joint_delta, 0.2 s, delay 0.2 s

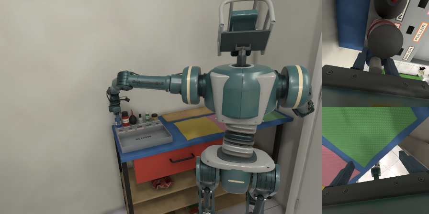R joints 48 23 -31 82 42 -114 28, 530 -221 102, 0 0 -100, 0 -100 0, 110. L joints 50 101 -83 66 111 -64 -95, 222 724 76, 0 0 -100, -83 -55 0, 38. Torso joints 387. Base. Camera -948 68 685, 89 27 -37, 27 -96 -6

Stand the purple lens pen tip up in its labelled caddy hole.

L500500500500500500500518 B500500500
